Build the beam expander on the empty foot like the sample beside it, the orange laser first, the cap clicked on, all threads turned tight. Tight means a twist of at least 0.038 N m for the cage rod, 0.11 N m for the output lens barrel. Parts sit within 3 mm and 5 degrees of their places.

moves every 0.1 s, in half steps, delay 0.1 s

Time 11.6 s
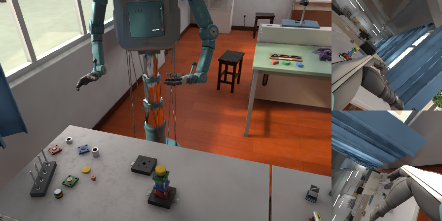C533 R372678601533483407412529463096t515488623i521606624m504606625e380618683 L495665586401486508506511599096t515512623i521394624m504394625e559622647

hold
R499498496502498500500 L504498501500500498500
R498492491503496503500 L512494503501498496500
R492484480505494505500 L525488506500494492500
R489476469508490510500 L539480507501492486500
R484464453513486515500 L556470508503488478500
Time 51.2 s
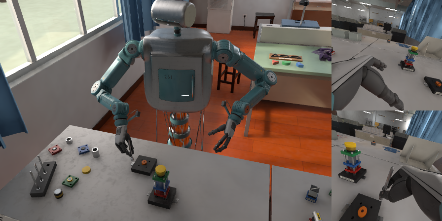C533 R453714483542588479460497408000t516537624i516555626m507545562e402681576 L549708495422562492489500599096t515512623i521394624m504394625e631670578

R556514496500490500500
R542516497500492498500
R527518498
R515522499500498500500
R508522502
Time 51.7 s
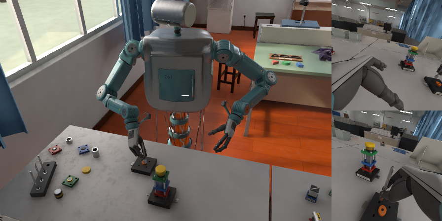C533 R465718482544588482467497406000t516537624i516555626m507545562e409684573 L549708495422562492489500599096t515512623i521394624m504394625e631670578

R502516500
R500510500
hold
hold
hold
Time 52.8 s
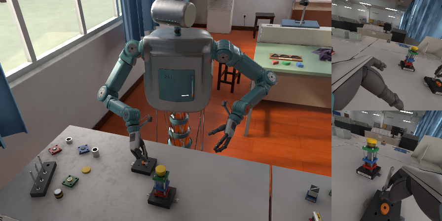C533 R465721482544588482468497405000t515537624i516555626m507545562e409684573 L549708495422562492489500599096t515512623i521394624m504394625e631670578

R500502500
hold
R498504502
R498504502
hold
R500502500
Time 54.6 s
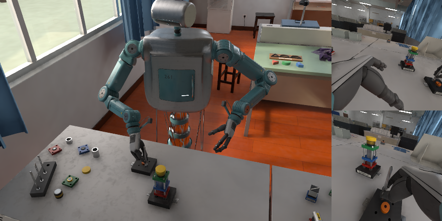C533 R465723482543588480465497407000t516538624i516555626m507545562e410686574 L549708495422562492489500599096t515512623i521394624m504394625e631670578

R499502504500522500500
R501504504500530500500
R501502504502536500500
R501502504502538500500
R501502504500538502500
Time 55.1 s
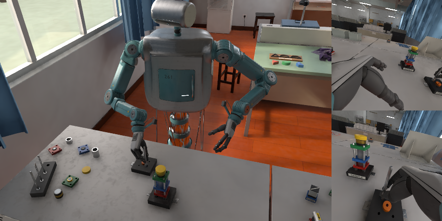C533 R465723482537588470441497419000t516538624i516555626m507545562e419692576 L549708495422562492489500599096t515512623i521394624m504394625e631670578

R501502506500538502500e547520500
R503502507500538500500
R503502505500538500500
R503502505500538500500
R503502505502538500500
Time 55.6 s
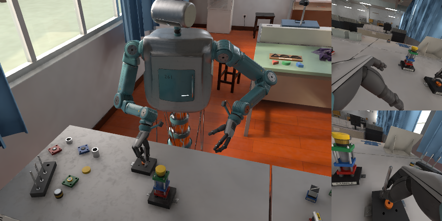C533 R465723482524588459418496443000t516538624i516556626m507545562e432696575 L549708495422562492489500599096t515512623i521394624m504394625e631670578

R503502505502540500500e551506485
R503502505500540500500
R503502505500538500500
R503500505502532500500
R503500505502528500500
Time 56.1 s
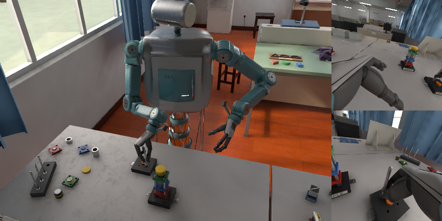C533 R465723483510588454404497473000t516538624i516555626m507545562e445697571 L549708495422562492489500599096t515512623i521394624m504394625e631670578

R503502505500520500500
R501502504500512500500
R501502504502506500500
R502502502502504500500
hold
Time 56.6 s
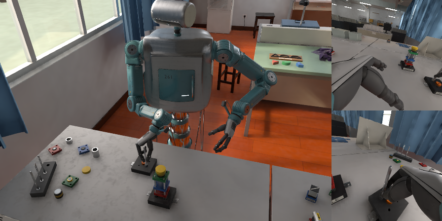C533 R466723483504588453401496483000t516538624i516555626m507545562e449697570 L549708495422562492489500599096t515512623i521394624m504394625e631670578

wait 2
Rt500505499i501494498
Rt501500500i500499500
Rt500499500i500501500
Rt500498500i500502500
R500500502t499498500i500502500
Rt499497500i499502500
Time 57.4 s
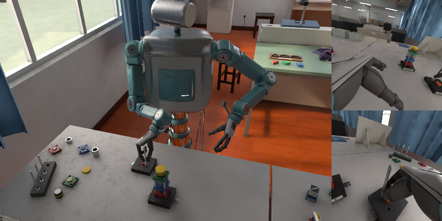C533 R466724483504588453401496484001t517536624i516558626m507545562e450697570 L549708495422562492489500599096t515512623i521394624m504394625e631670578

Rt499496500i499505499m500499504
Rt499497500
Ri500503499m500499508
Ri500501500m499500505
Rm499500504
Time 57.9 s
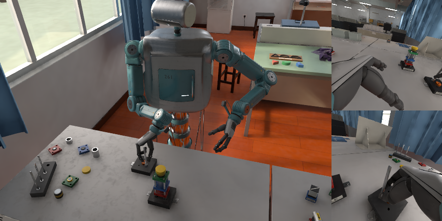C533 R466723483504588453401496484006t516532624i515562625m507544569e450697570 L549708495422562492489500599096t515512623i521394624m504394625e631670578

Rm500500502
R499500504i500499500m500499504
R497498514500500498500
R495500521497500495500m500500502
R490500526493500492500m500501501
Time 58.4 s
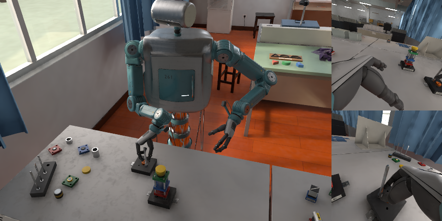C533 R465723486506588453401498484006t516532624i516562625m506543574e448698572 L549708495422562492489500599096t515512623i521394624m504394625e631670578

R487500522489500493500
R484500509480498496500m500500501e468508532
R482502498472498496500e464506533
R479506495466498495500e463506539
R479504493464498494500e465504539
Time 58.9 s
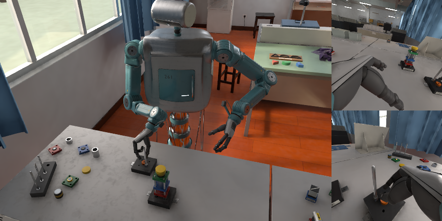C533 R461723487511576436402500483006t516532624i516562625m506543574e441700582 L549708495422562492489500599096t515512623i521394624m504394625e631670578

R481504492464498494500
R484504488467496493500
R487506485471496493500
R488504473479498495500
R490502455486500497500
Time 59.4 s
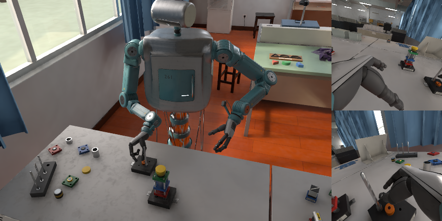C533 R457724482516556418402500480006t515532624i516562625m506543575e435700587 L549708495422562492489500599096t515512623i521394624m504394625e631670578

R490500443
R491500439e507490450
R493500447e504488454
R494498462
R504500480
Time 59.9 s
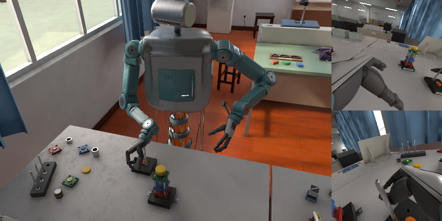C533 R455723468517553417402500480006t515532624i516562625m506543575e437698576 L549708495422562492489500599096t515512623i521394624m504394625e631670578

R520500494
R525500506
R517500514
R516500520
R517500524500500502500t499495501
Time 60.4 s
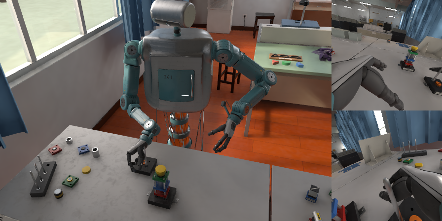C533 R457724469517553417402501480000t517537624i516562625m506543575e438698576 L548708495422562492489500599096t515512623i521394624m504394625e631670578

R519500527t498493501
R521498527t497490501
R523498528t497488501
R523498526t497487501
R520500519t499487501
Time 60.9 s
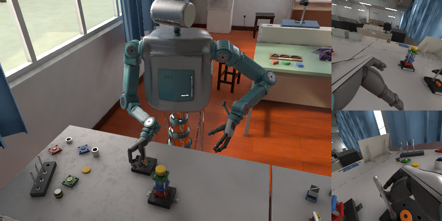C533 R457723474517553417402501480000t515538623i516562625m506543575e438699581 L548708495422562492489500599096t515512623i521394624m504394625e631670578

R520500519t499485502
R520500521t499484503
R520500521t499482503e502502509
R520500519t500481503
R520500519t500481503
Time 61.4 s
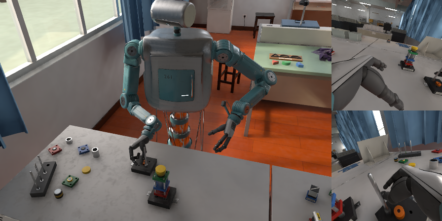C533 R458724479516553417402500481001t514537623i516562625m506543575e437699584 L548708495422562492489500599096t515512623i521394624m504394625e631670578

R520500519t500480503
R518498518t501481503
R511500515
R496500507t501480503
R491498502
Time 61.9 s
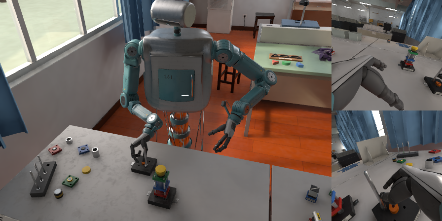C533 R459724482516553417402500481005t515533624i516562625m506543575e437700587 L548708495422562492489500599096t515512623i521394624m504394625e631670578

Rt500483502
R503498503t500487501
R505498503t501489501
Rt500491501
R503498488t500492501
R497498460t500494501
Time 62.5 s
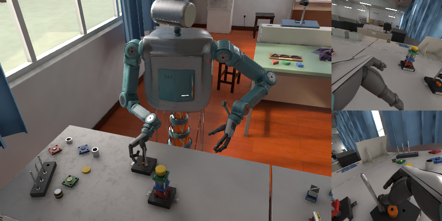C533 R457724482516553417402499481012t515526625i516562625m506543575e436700587 L549708495422562492489500599096t515512623i521394624m504394625e631670578

R490498434t501496501e504490448
R490500424t502498500e508486438
R501500439t503500500
R518498475t502504499
R522498503t501505499
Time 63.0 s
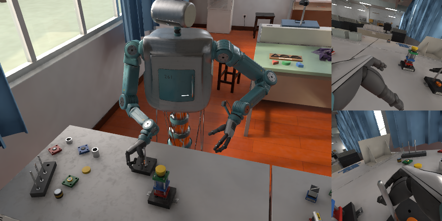C533 R456724467517553417402500480014t515524626i516562625m506543575e438697575 L549708495422562492489500599096t515512623i521394624m504394625e631670578

R519500515t501505499
R518500520t500502500
R519500525t499499500
R519500527t498495500
R520500529t497492500
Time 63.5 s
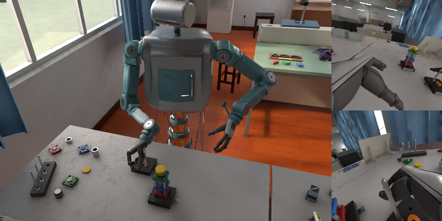C533 R457724470517554417402501480000t518538624i516562625m506543575e438698578 L548708495422562492489500599096t515512623i521394624m504394625e631670578

R522498530t496489501
R524498528t496487502
R520498521t497487502
R520500519t498485502
R520500521t499484502
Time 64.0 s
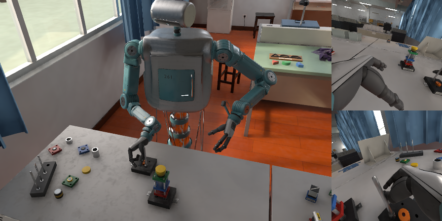C533 R458723475517553417402500480000t515539623i516562625m506543575e438699582 L548708495422562492489500599096t515512623i521394624m504394625e631670578

R520500521t499483502
R520500521t499481503e502504511
R520500521t500480503e500502508
R520500521t500479503
R518500518
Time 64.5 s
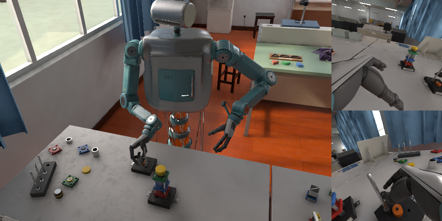C533 R459724480516553417402500481002t514536623i516562625m506543575e437700585 L548708495422562492489500599096t515512623i521394624m504394625e631670578

R509500514t501480503
R496500507t501479503
R487498487t500480503
R486498460
R488500434t501488502
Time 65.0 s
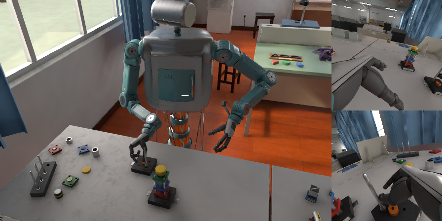C533 R457723481516553417402500481013t513525625i516562625m506543575e435699585 L549708495422562492489500599096t515512623i521394624m504394625e631670578

R491500422t503493501e510488439
R503498439t505497501
R520498474t504502500
R524500501t502505500
R521500515t501506499
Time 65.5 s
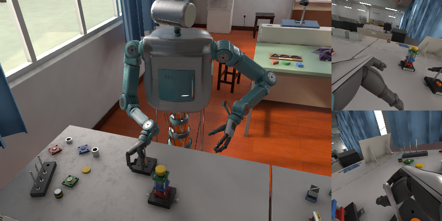C533 R456723467517553417402500480016t516522626i516562625m506543575e438698575 L548708495422562492489500599096t515512623i521394624m504394625e631670578

R520500521t500504499
R519500525t498502499
R520500529
R522500531t496495500
R523500534t495492500
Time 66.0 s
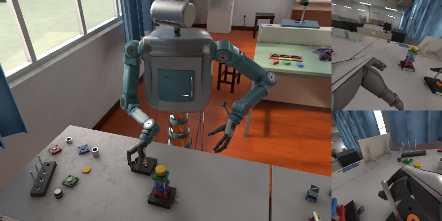C533 R457724470517554417402501481000t519538624i516562625m506543575e438698578 L548708495422562492489500599096t515512623i521394624m504394625e631670578

R526500532t495489500
R523498526t496488501
R520500521t497486502
R520500523t497483503
R520500523t498482503e502502511
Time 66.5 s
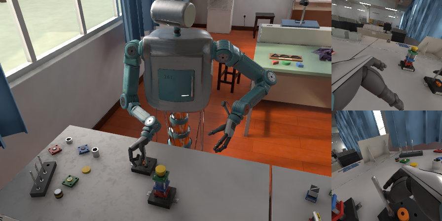C533 R458723476517553417402501480000t515540622i516562625m506543574e437699582 L548708495422562492489500599096t515512623i521394624m504394625e631670578

R520500521t498481503
R520500521t499480503
R520500521t499479503
R516500518t500480503
R509500514t501480503
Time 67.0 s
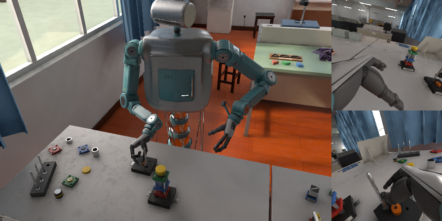C533 R459723481516553417402500481002t513536623i516562625m506543574e437700586 L548708495422562492489500599096t515512623i521394624m504394625e631670578

R494500507t501479503
R490498508
R494498517t501483502
R499500522502496500500t500482501i499504500
R503500521508492502500t500484500
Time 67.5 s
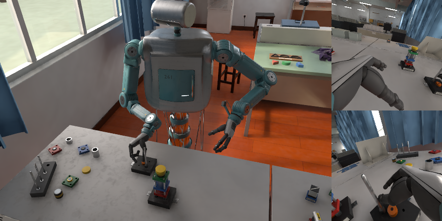C533 R457724484516553417402500481013t515524625i516562625m506543574e434700589 L549708495422562492489500599096t515512623i521394624m504394625e631670578

R503502513514488503500t500489500
R501502506520484504500t500508499i500501500
R502502502523480507500t500515499e468490487
R504502501525478508500t500515499
R504504501525476510500
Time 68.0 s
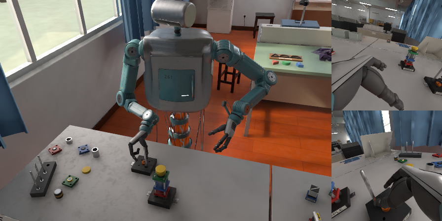C533 R458725487524566429406499467017t515522625i515565625m506543575e428698587 L549708495422562492489500599096t515512623i521394624m504394625e631670578

R502504498525476510500
R504504499526478512500t500502500
R504504499526478514500
R507504497524478513500
R507504497524478513500
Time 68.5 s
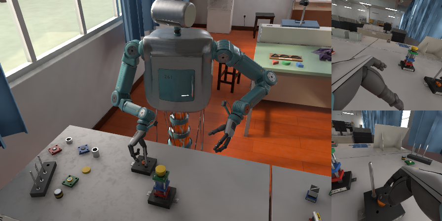C533 R460726487529583452414500448011t515528625i515565625m506543575e423695581 L549708495422562492489500599096t515512623i521394624m504394625e631670578

R504504499521478515500
R504504499518482512500
R502504498512486509500e491488477
R502502498507492506500
R500502500505496505500
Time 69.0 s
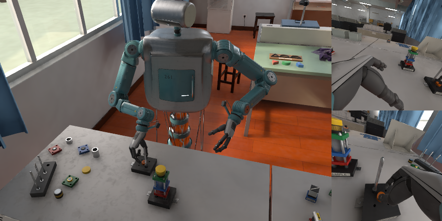C533 R461728487525592470424500435011t515528625i515565625m506543575e421692575 L549708495422562492489500599096t515512623i521394624m504394625e631670578

hold
R502500498500498500500
hold
R500500500
hold
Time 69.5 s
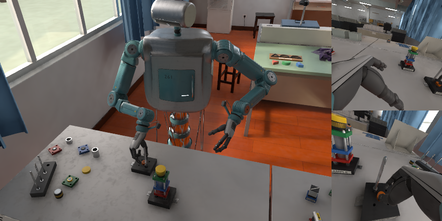C533 R461728487525593472425500434011t515528625i515565625m506543575e421692574 L549708495422562492489500599096t515512623i521394624m504394625e631670578

hold
R503504497
R506508491
R511510486500502500500
R512512484
R511508486
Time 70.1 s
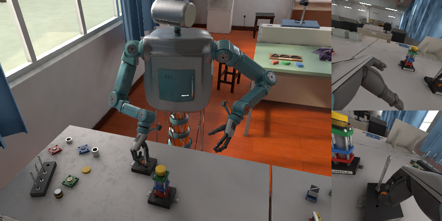C533 R463730485524593472424500434011t515528625i515565625m506543575e424693572 L549708495422562492489500599096t515512623i521394624m504394625e631670578

R511504488
R511502488
R508502490
hold
R500502498
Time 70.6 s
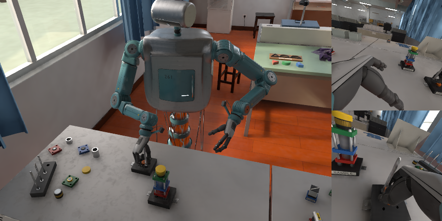C533 R465731482524593472424500434011t515528625i515565625m506543575e427693570 L549708495422562492489500599096t515512623i521394624m504394625e631670578

R500500500
Rt500505500i500496500
hold
Rt500505500i500495500
Rt500505500i501495500
Rt500505500i501495500
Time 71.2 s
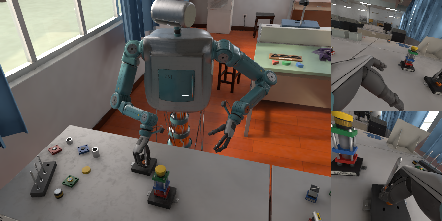C533 R465731482524593472424500434004t515533625i516560626m506543575e427693570 L549708495422562492489500599096t515512623i521394624m504394625e631670578

Rt500501500i500498500
Rt501512496i502489496m500500498
Rt502524490i504478490m500500497
Rt504532484i506470484
Rt504531485m500500497
R500498498500502500500t503531485i504470484m500500497
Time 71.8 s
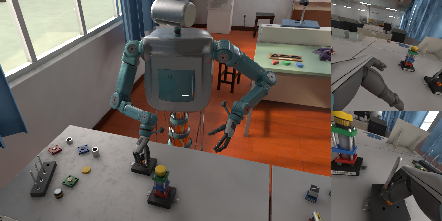C533 R465731482524593472424500434000t515536624i517558625m506544571e427693570 L549708495422562492489500599096t515512623i521394624m504394625e631670578

R500498500500504500500t504531486m500500497
R500500500500510500500i506471485m500500497
R502500502500518500500
R502500502500526500500m500500497
R502500502500532500500
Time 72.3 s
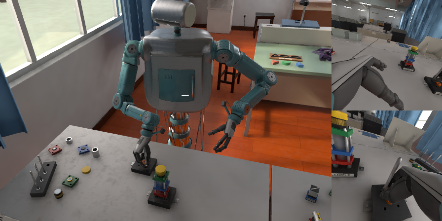C533 R465731482521593469417500444000t514536624i516558625m507544567e431694569 L549708495422562492489500599096t515512623i521394624m504394625e631670578

R502500502500536500500t505528487i505473487m500500497e540502484
R502500502500536500500t506524490i504478490m500500497
R503500503500536500500t506522491i504479491
R502500500500536500500t506514496i501486495m500501498
R502500500502536500500
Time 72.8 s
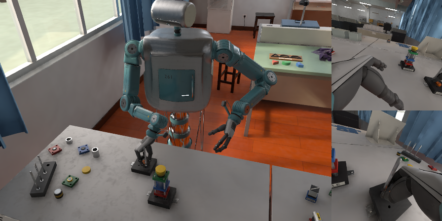C533 R465731482510593464403500474000t513536624i516558625m507544563e443694566 L549708495422562492489500599096t515512623i521394624m504394625e631670578

R502500502502536500500t507517494i503483493m500501499
R502500502500534500500t507517494i503484494
R502500500500528500500t507518493i503483493e527490479
R502500498500522500500t507515495i502486495e513488476
R502500498500516502500t507518494i502483494
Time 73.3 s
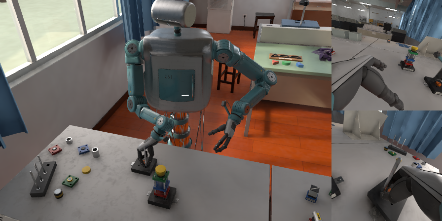C533 R466731483500593463400500501001t513536624i516558625m507545563e451692561 L549708495422562492489500599096t515512623i521394624m504394625e631670578

Rt508521492i504480492e501492488
R500500500500504500500t508524491i504477490
Rt509526489i504474487
Rt508529487i500470484
Rt509530485i503470483
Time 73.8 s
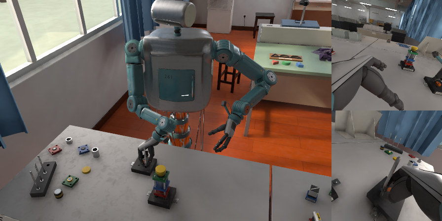C533 R466731483498593463400500506000t513536624i517557625m507545563e452691559 L549708495422562492489500599096t515512623i521394624m504394625e631670578

Rt506516494i502484493
Rt501500500i502500500
Rt502499500i503501500
Rt502499500i502502500
Rt502498500i501502500
Rt501498500i500502500
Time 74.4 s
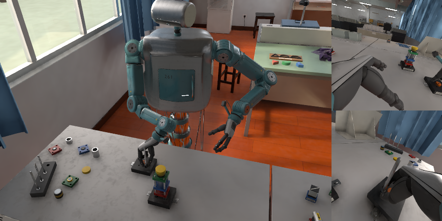C533 R466731483498593463400500506004t513534624i519560626m507545563e452691559 L549708495422562492489500599096t515512623i521394624m504394625e631670578

Rt501495500i498505500m500499504
Rt501495500i497504500m500499506
Rt501497500
Ri498501500m500500506
Rm500500506
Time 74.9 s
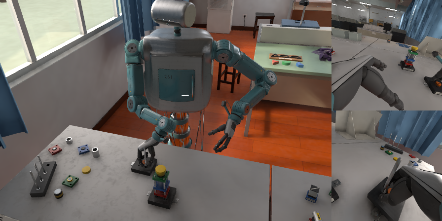C533 R466731483498593463400500506011t514529624i517565626m507544568e452691559 L549708495422562492489500599096t515512623i521394624m504394625e631670578

Ri499500500m500500502
R500498502500498500500t501499501i499501500m499500502
R499496506500494500500m499500502
R497492514500488500500t501499500
R495486521500482500500
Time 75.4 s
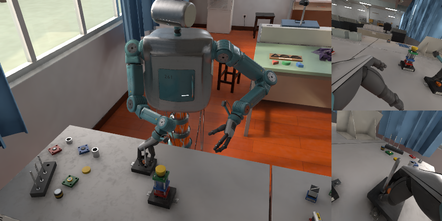C533 R466730483499593463400500504012t515528625i515565626m506544573e451691560 L549708495422562492489500599096t515512623i521394624m504394625e631670578

R496482528500476500500
R495482530500474500500
R496484526500480500500
R498490516500488500500
R498496508502492500500
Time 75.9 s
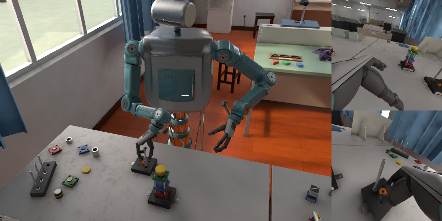C533 R465726490506593463401500484012t515528624i515566626m506544574e441695567 L549708495422562492489500599096t515512623i521394624m504394625e631670578

R499498504
hold
hold
hold
hold
R489498504t500499500i500501500
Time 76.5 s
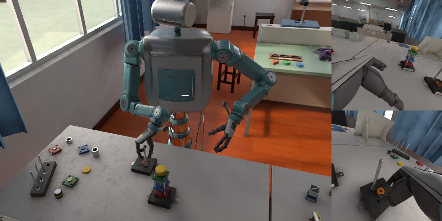C533 R465725491507593464402500481012t515528624i515566626m506544574e440695568 L549708495422562492489500599096t515512623i521394624m504394625e631670578

R475496509498500500500
R451492516
R429488523498500500500e438498529
R412488527e421492540
R399488529498500502500e418488547
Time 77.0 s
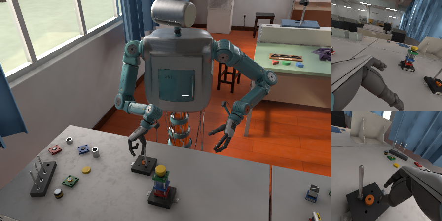C533 R450723496507592462402500481014t515527624i515567626m506544574e427694574 L549708495422562492489500599096t515512623i521394624m504394625e631670578

R393486529498500502500e418482553
R392488527498500502500e418476553
R391488521496500501500e423468552
R390492516e427462551
R389492512498500500500e432458548
